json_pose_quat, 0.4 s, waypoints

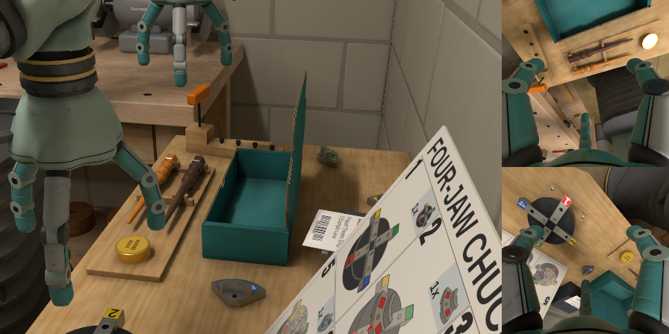R 377 -297 149, 0 0 -100, -2 100 0, 132, tips 0 -74 147, 64 37 147, -64 37 147. L 445 78 221, 0 0 -100, 2 -100 0, 132, tips 0 74 147, 64 -37 147, -64 -37 147. Camera 519 -728 430, 3 90 -43, 100 -3 2
{"right": {"position": [0.377, -0.297, 0.149], "rotation": [0.000, 0.011, -1.000, -0.001], "gripper": 0.132, "thumb": [0.000, -0.074, 0.147], "index": [0.064, 0.037, 0.147], "middle": [-0.064, 0.037, 0.147]}, "left": {"position": [0.445, 0.078, 0.221], "rotation": [0.000, -1.000, -0.011, 0.001], "gripper": 0.132, "thumb": [0.000, 0.074, 0.147], "index": [0.064, -0.037, 0.147], "middle": [-0.064, -0.037, 0.147]}}

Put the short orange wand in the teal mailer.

{"right": {"position": [0.378, -0.270, 0.138], "rotation": [0.002, 0.117, -0.993, -0.001], "gripper": 0.105, "thumb": [0.000, -0.063, 0.147], "index": [0.050, 0.029, 0.147], "middle": [-0.050, 0.029, 0.147]}, "left": {"position": [0.436, 0.079, 0.200], "rotation": [-0.016, -0.993, -0.118, -0.012], "gripper": 0.104, "thumb": [0.000, 0.063, 0.147], "index": [0.049, -0.028, 0.147], "middle": [-0.049, -0.028, 0.147]}}
